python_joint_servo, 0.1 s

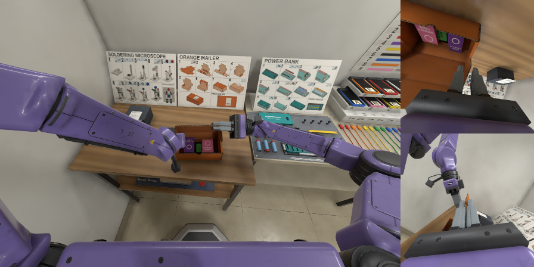R joints 80 51 78 93 39 -74 45, 488 -58 1025, -14 97 21, 82 0 57, 6. L joints 156 5 32 133 -100 -39 139, 469 102 965, 64 2 -77, -7 100 -3, 20. Torso joints 727. Base. Head 0 52. Camera 126 -1 1436, 62 0 -78, 0 -100 0
right.servo_j([1.389, 0.890, 1.359, 1.615, 0.677, -1.290, 0.787])
right.gripper.move(0.006)
left.servo_j([2.717, 0.080, 0.556, 2.325, -1.737, -0.684, 2.422])
left.gripper.move(0.020)
torso.move(0.727)
base.move(0.000, 0.000, 0.000)
head.move(0.000, 0.901)

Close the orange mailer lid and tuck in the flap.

right.servo_j([1.371, 0.893, 1.375, 1.613, 0.618, -1.314, 0.621])
right.gripper.move(0.000)
left.servo_j([2.774, 0.259, 0.521, 2.349, -1.591, -0.611, 1.949])
left.gripper.move(0.028)
head.move(0.001, 0.900)
